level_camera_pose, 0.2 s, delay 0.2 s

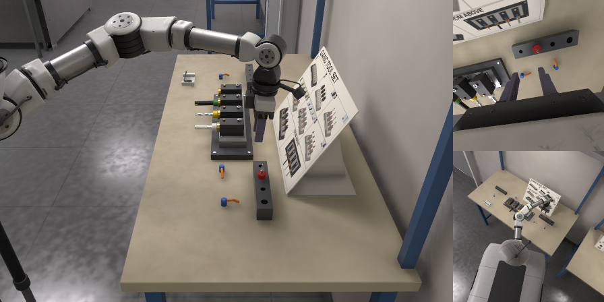R 81 584 915, -9 100 0, 0 0 -100, 40. Base. Camera 1610, 0 57 82, 100 0 0
R520646479491600500500500400040 B500500500

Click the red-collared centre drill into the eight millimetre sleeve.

R524652473472596500501500400040
